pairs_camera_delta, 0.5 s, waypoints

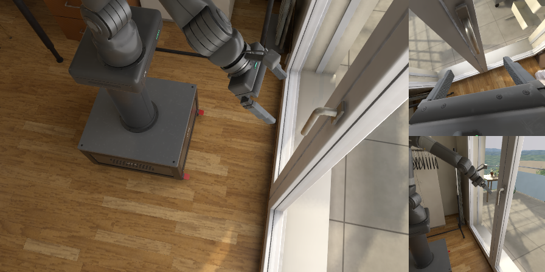R 159 -89 725, 68 47 56, -31 88 -37, 110. Camera 1742, -3 -40 -92

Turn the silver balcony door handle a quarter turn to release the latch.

position x=+48 y=+27 z=+32 rotation rx=+0.0 ry=+0.0 rz=+0.0 grip=-52
